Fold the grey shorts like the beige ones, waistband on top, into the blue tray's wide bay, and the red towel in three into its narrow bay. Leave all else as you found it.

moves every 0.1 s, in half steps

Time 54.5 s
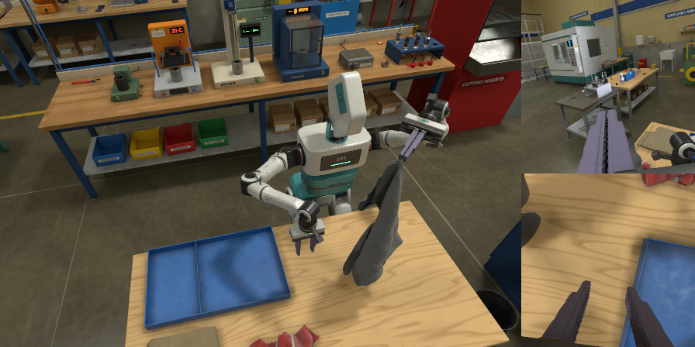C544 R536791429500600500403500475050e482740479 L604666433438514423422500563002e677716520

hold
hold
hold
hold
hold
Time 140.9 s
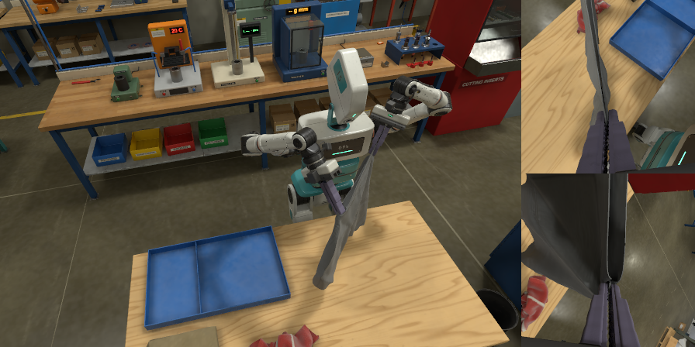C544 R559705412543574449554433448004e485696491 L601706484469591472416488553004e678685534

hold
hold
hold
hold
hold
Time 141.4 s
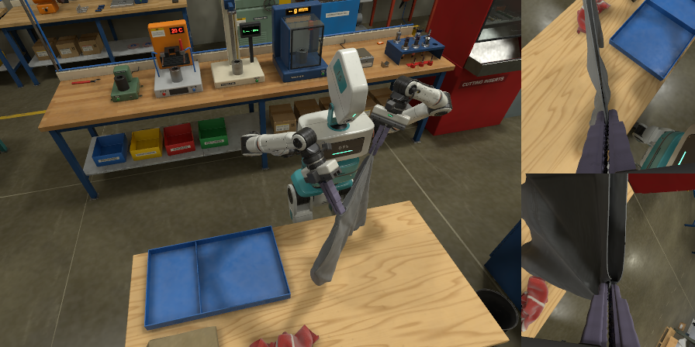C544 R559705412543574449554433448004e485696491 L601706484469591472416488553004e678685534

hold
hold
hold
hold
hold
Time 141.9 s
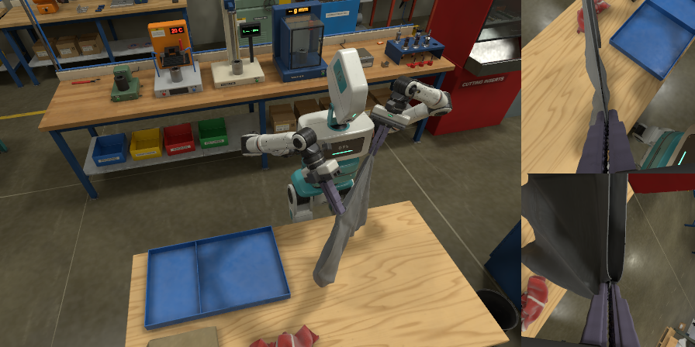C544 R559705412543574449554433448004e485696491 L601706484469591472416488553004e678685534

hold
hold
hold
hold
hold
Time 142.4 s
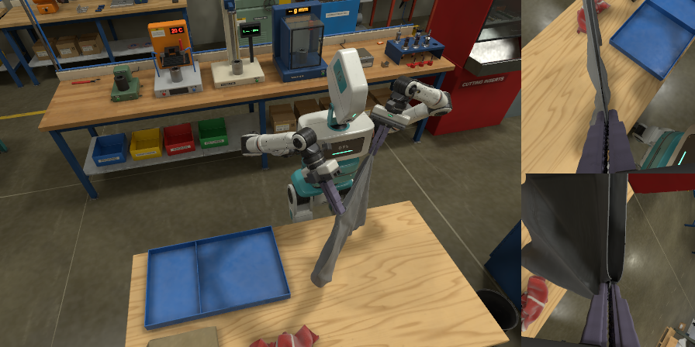C544 R559705412543574449554433448004e485696491 L601706484469591472416488553004e678685534

hold
hold
hold
hold
hold
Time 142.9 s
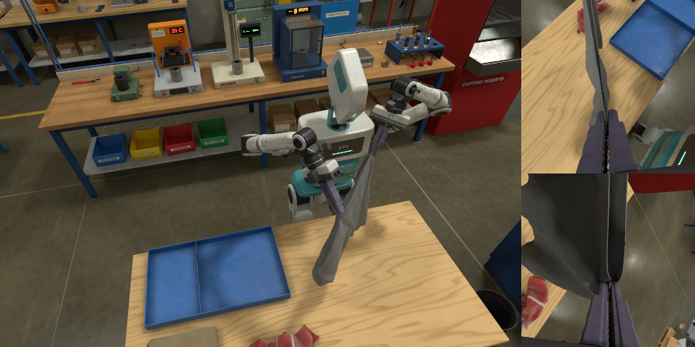C544 R559705412543574449554433448004e485696491 L601706484469591472416488553004e678685534

hold
hold
hold
hold
hold
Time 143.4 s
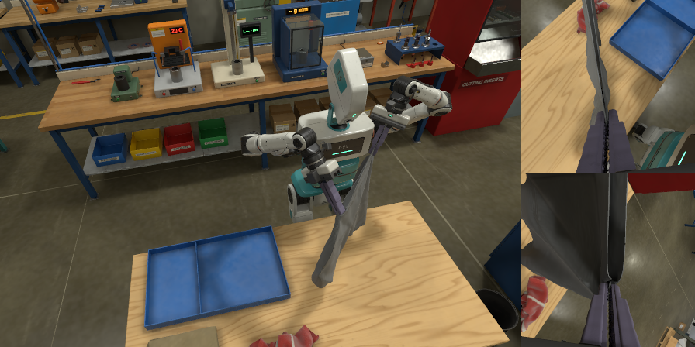C544 R559705412543574449554433448004e485696491 L601706484469591472416488553004e678685534

hold
hold
hold
hold
hold
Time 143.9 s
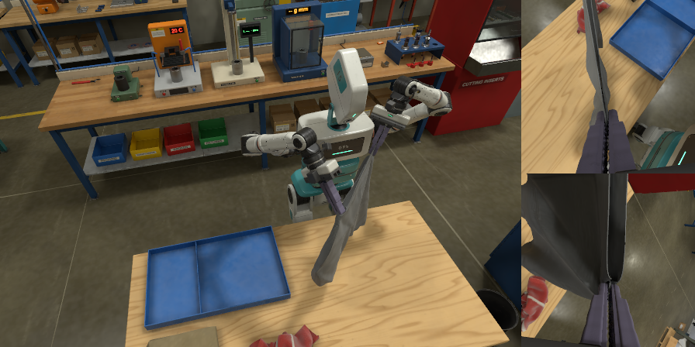C544 R559705412543574449554433448004e485696491 L601706484469591472416488553004e678685534

hold
hold
hold
hold
hold
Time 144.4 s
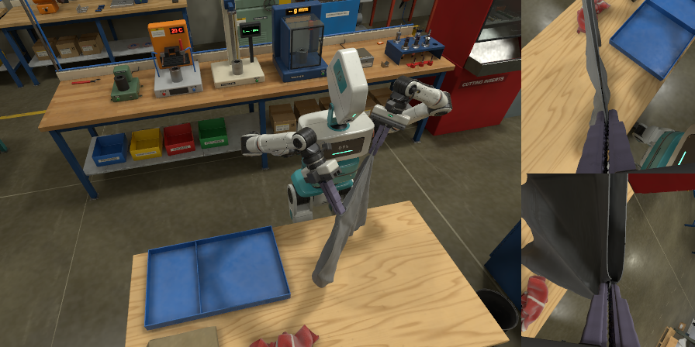C544 R559705412543574449554433448004e485696491 L601706484469591472416488553004e678685534

hold
hold
hold
hold
hold
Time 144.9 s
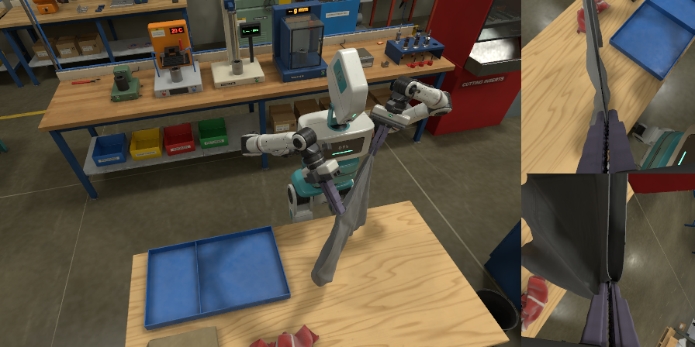C544 R559705412543574449554433448004e485696491 L601706484469591472416488553004e678685534

hold
hold
E500504
E500523
E500550
E500572
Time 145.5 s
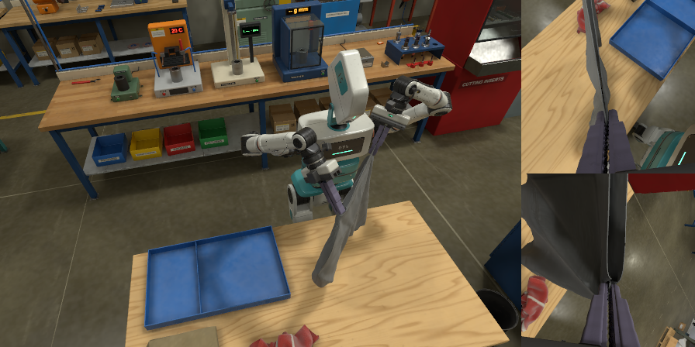C544 R559705412543574449554433448004e485696491 L601706484469591472416488553004e678685534

E500573
E500552
hold
hold
hold
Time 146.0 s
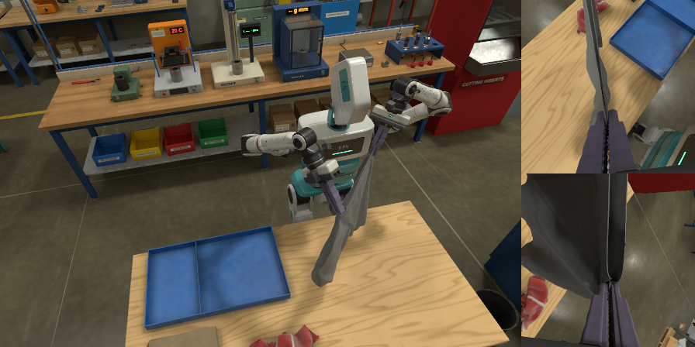C544 R559705412543574449554433448004e485696491 L601706484469591472416488553004e678685534

hold
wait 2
R490506481497504503500 L475502494501494504500
R483512467495504505500 L449506489504490509500
R481516460495504505500 L440510485504488509500
R482516463497504505500 L440510485504486509500
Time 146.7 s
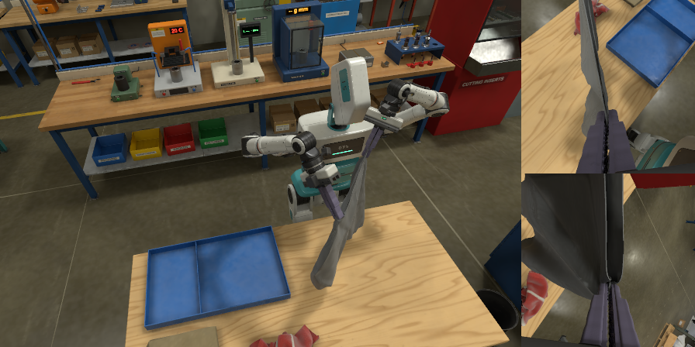C544 R556707407541574447554434449004e486697490 L593708482467590472414483547004e673684531

R485514468497504505500 L441510488504486509500e467490490
R485514468495504505500 L443512488505486512500e469490492
R485516468495504505500 L443512488505486512500
R487518470497504505500 L447512489504486509500
R488518472497504505500 L459510492502490509500
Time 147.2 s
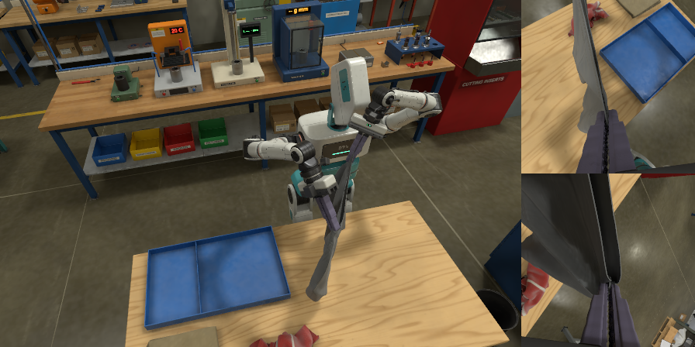C544 R553711399537575445556435449004e487699488 L578711478464589473410474535004e663682527

R492516475495502505500 L478504497
R494510482495502503500
L500498502500500502500
hold
hold
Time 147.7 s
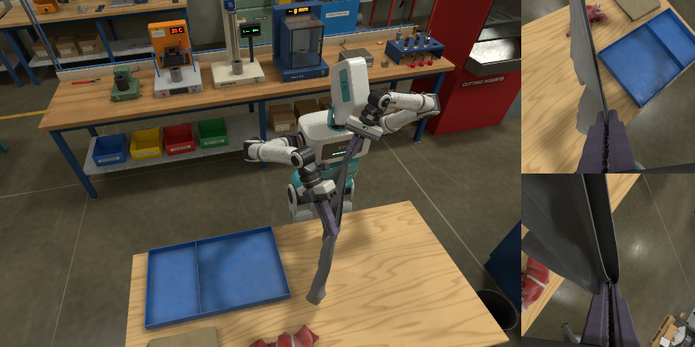C544 R552714397536575444556435449004e487700487 L575712478463589472410472532004e662682527

hold
hold
hold
hold
R515518499499502498500 L521504497500500502500
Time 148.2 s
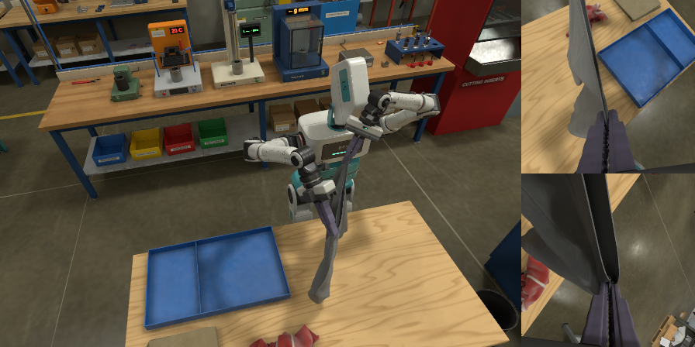C544 R552714397536575444556435449004e487700487 L575712478463589472410472532004e662682527

R530538505499504496500 L542514488501498502500
R535548509501504494500 L552518482501500504500
R534546511503504495500e492508500 L550520481501502504500
R534546512504504493500e494506501 L548520481501502504500
R535542515502502492500 L548520481501500504500
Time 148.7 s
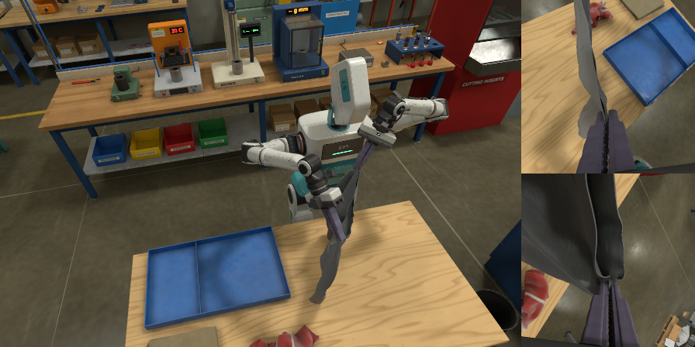C544 R560725399538574444551433446004e485702486 L587717473460588474411469533004e673688526

R532544514502502492500 L550520481501500504500e540522506
R532544512504502493500 L550520479501502502500e535520507
R532546512504502493500 L550520481501502502500
R532546512504502493500 L550520481501500502500
R532546512504504491500 L550520481501500502500
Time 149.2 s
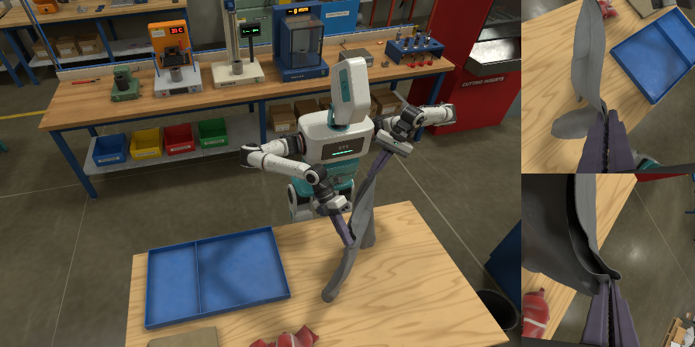C544 R569738403542573445545431443004e483706485 L601723468457587476412465533004e684695527

R530544512504504491500 L550520481501502504500
R530546513504502493500 L550520481501502504500
R532544514504502493500 L550520481
R532546512504502493500 L548520481501500502500
R530544512504502493500 L550520481501502504500e524522510
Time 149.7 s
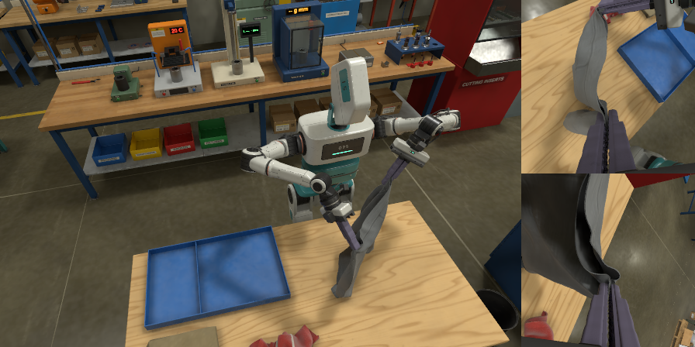C544 R578750406546571447538430439004e484709483 L614729463454586477414462533004e692703528

R532546512504502493500 L550520479501502504500
R534544514504502493500e510504492 L550518481
R532544514504502493500 L549518483501500502500
R530542512502502492500 L550518481501500504500
R532546512502502492500 L550520479501502504500
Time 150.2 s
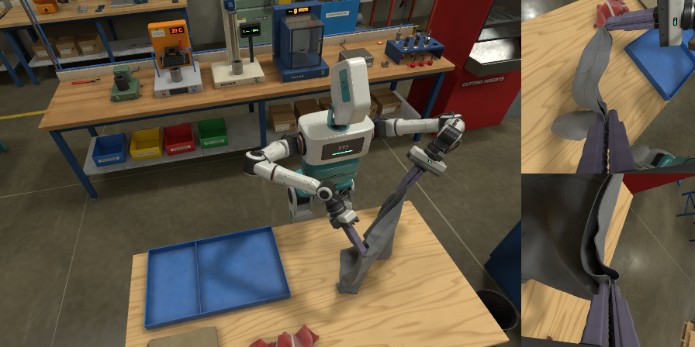C544 R586762409550570448532430436004e487711480 L628735458450584479416459534004e697710530

R532548512502502492500 L550522479501502502500
R532548512501502494500 L552522482501500502500
R532548512501502494500 L552522482499500504500
R534550514501502494500e520512484 L552522480499502504500e511514505
R532550514502502492500e523516483 L553524478
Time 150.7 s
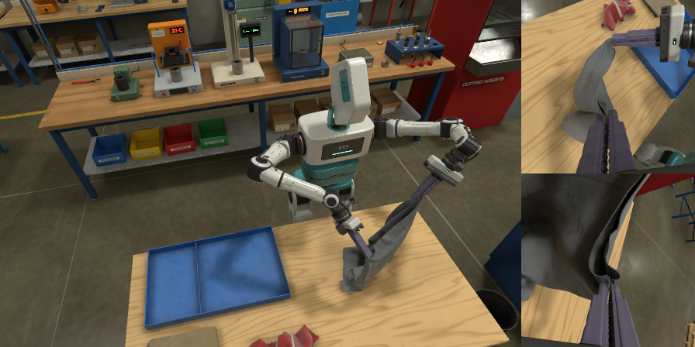C544 R595776413553567448526429435004e492715476 L642741452447582480418455535004e700716531

R532546512502502492500e517528482 L550522479501500502500
R532546512501502494500e512550478 L550520481501500504500
R534542512501502494500e512558478 L549516483
R534538514501502494500e513560481 L549514483500502502500
R535532515502502492500e516554483 L547508485501502504500
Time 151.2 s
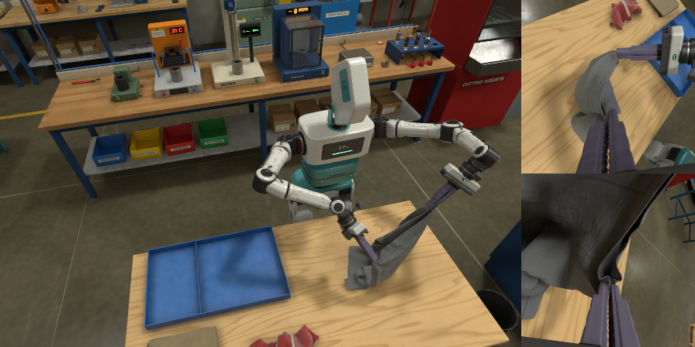C544 R605788416556565448521429433004e496728470 L656746447444581482419453536004e701719529

R536530513502502492500e518552486 L546504489
R536524513501502494500e519548488 L546500491500500502500
R537522515501500494500e523552489 L546496491500500502500
R538520513501500494500e521548491 L546494491
R538518513503500495500e522546493 L546492491500500502500
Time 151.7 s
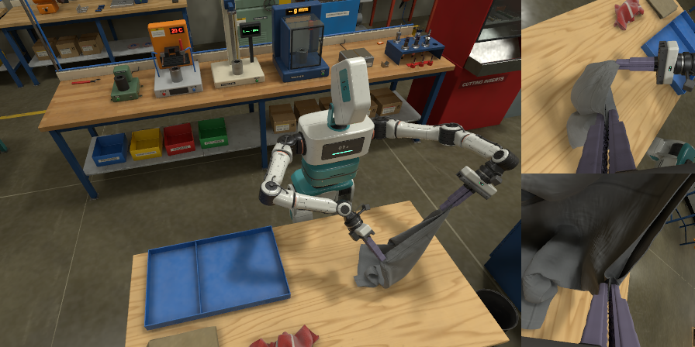C544 R615795420559562449516429431004e502741467 L668747444442580483421450536004e699720526

R538516513503502497500e528552495 L545492493501502502500
R536514513501502496500e528546497 L540488496
R519508507e515528499 L525490498500500502500
Re502510500
R496504499
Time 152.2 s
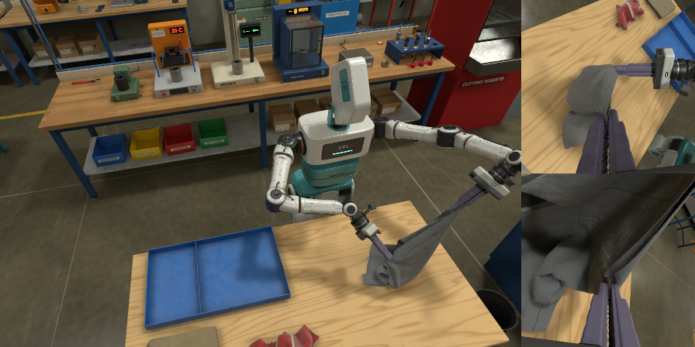C544 R623797423561561450513429431004e507750466 L676745443440579484423448537004e694719520

hold
hold
hold
hold
hold
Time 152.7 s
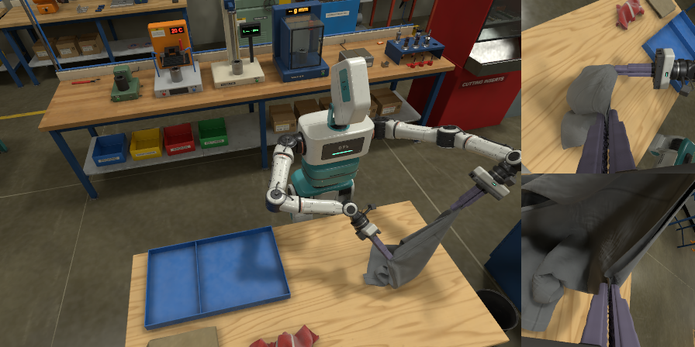C544 R623797423561561450513429431004e507750466 L676745443440579484423448537004e694719520

hold
hold
hold
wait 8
R485484494499500504500e489494501 L485486511497496497500
R474464489498498508500e485490502 L470476523497496495500
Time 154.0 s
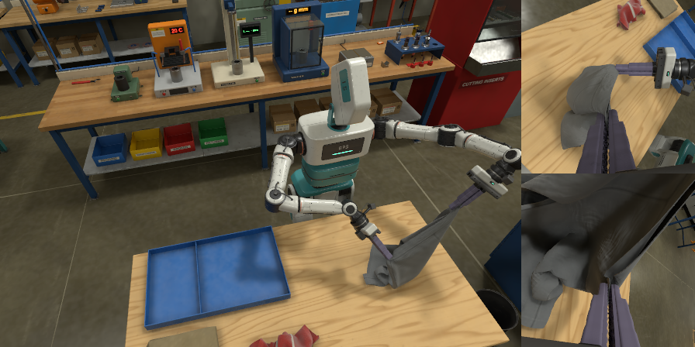C544 R621794422561561449514429431004e506750466 L674744445442580483421450536004e696718523

R469452490498496510500e481488503 L461472532495496495500
R471450491496496509500e485486502 L460474529495496495500
R473452491496496509500e485484502 L460474529497496495500
R473452491496496509500e489474501 L460476529497496495500
R473452491496496509500e485464502 L460476527497496495500
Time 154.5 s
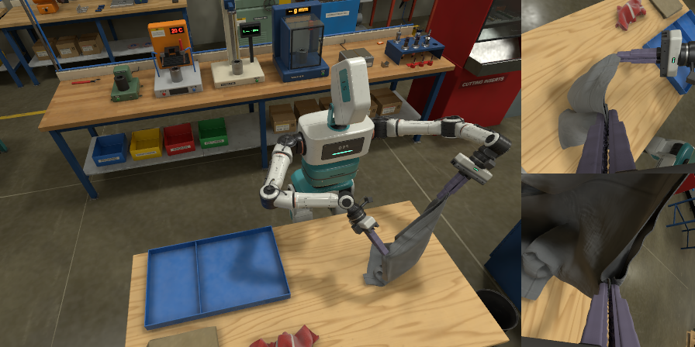C544 R613781420557565450523428435004e502746467 L664738452448582478417456535004e702716533

R473450493496498509500 L461476525497496495500
R473452493496498509500 L463476526497496495500
R473454493496496509500 L463476526497496495500
R473454491496496507500 L463476524497496495500
R473452491496496507500 L461476523497498495500
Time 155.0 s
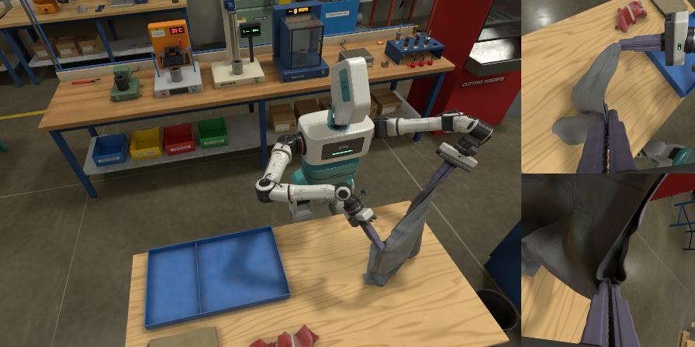C544 R606768418554567449531428438004e498737468 L653731459453584474413462532004e704713538

R473454493496498507500 L461478523497502495500
R470454495499498506500 L464478522496504493500
R470454495499498506500 L464476522496506493500
R470454495497498505500 L462476521497506495500
R470454495497498505500 L462478521497506495500
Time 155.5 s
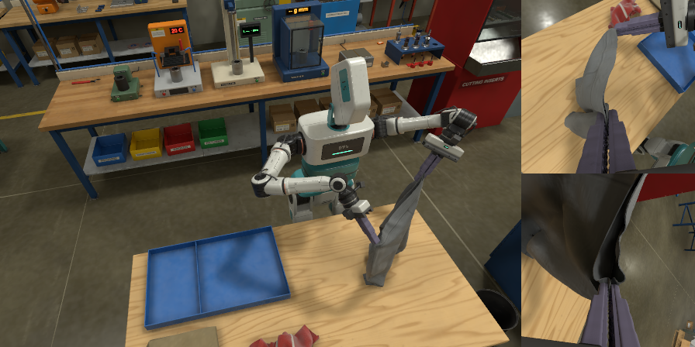C544 R598756416551569448537428441004e495731470 L643725465457586473413468537004e702708539

R470454497499498506500e489470510 L462476520495506495500
R469454499499498506500 L462476520495506495500e487474503
R467454498499498506500 L464478520497506495500
R468456496499498506500 L464478520497506495500
R470456497499498506500 L465478518496506493500
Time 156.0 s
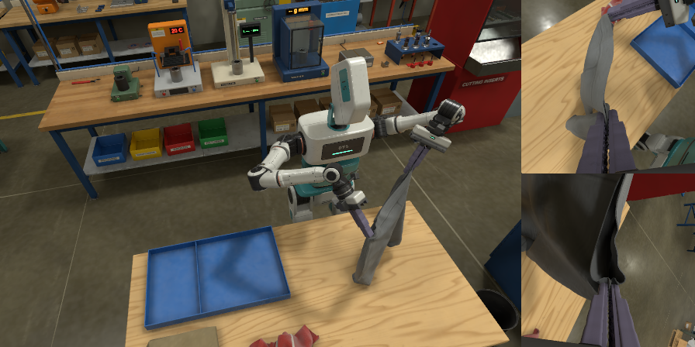C544 R590743415548571449542430443004e491725473 L633719470461588472413474543004e698702539

R469454499497498505500 L465478518496506493500
R469454499497498505500 L465478518495506495500
R469454499499500506500 L465478518497506495500
R470454497499500506500 L467480517497506495500
R470456497499498506500 L467480517497504495500
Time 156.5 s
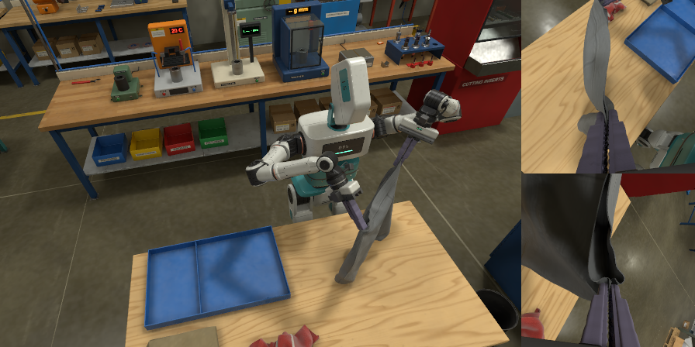C544 R581731415546572448546431444004e490720475 L623714475464589471414481548004e693697537

R470454497499498506500 L467482517497504495500
R469454499499498504500 L469482515497504495500
R469454499497498503500 L469482515
R470454497499498504500 L469482515499502498500
R470454497499500504500 L469484515499504498500e477478503
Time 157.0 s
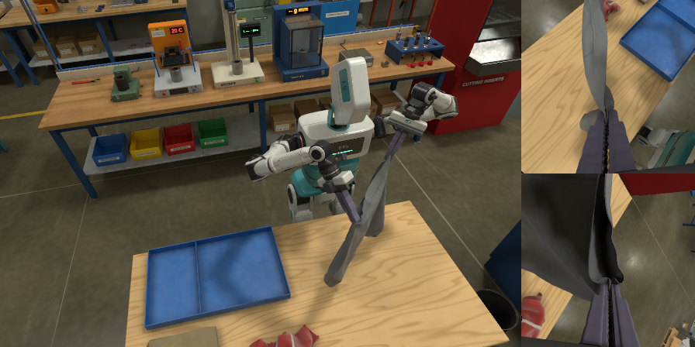C544 R573718414544574449550432446004e490714477 L615709479467590471415485551004e687692536

R470454497499500504500 L472484514499502498500
R470454497499498504500e501470515 L472484512499502498500
R470454497499498504500e501468515 L472486512500502498500
R471458499499498504500 L474488512501504496500
R482474500 L484492508499502498500
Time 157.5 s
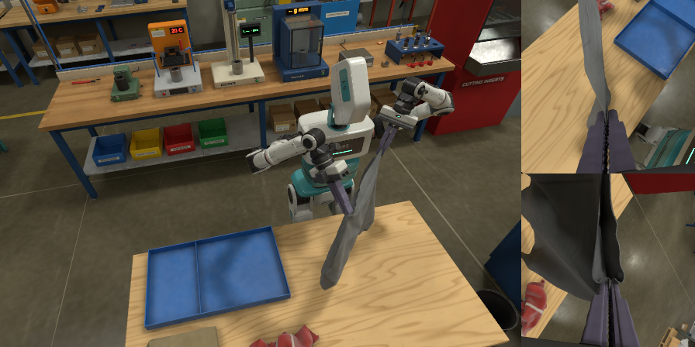C544 R565707414542575449553434447004e491707480 L607706482469591472416488553004e681686536

hold
hold
hold
hold
L500498500
